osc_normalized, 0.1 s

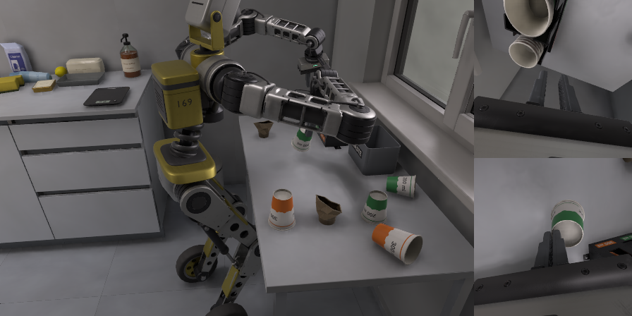R 348 -121 876, -6 23 -97, 31 93 20, 3. L 528 138 946, 21 30 -93, -95 27 -13, 20. Base. Camera -296 -1024 1431, 33 79 -51, 92 -40 -4

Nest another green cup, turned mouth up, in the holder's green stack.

[0.041, 0.070, 0.051, 0.267, 0.027, -0.033, 1.00, -0.133, -0.037, 0.048, -0.252, 0.029, 0.040, 0.63, 0.000, 0.000, 0.000]
